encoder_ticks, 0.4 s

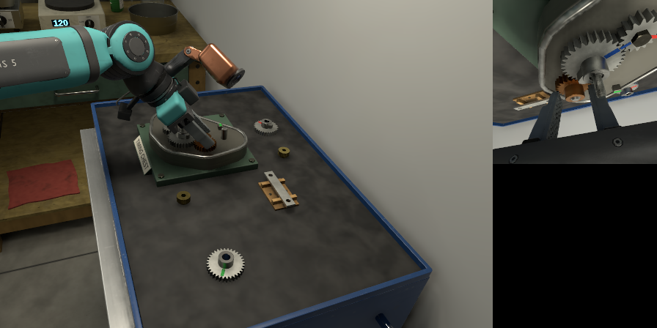R joints -12 -14 111 -27 52 45, 635 44 1032, 58 -24 -78, 38 93 0, 35. Camera 271 -518 1467, 52 61 -60, 80 -60 8
1907,1892,3307,1741,2644,2565,35

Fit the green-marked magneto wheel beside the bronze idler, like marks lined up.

1993,1880,3270,1888,2711,2353,48
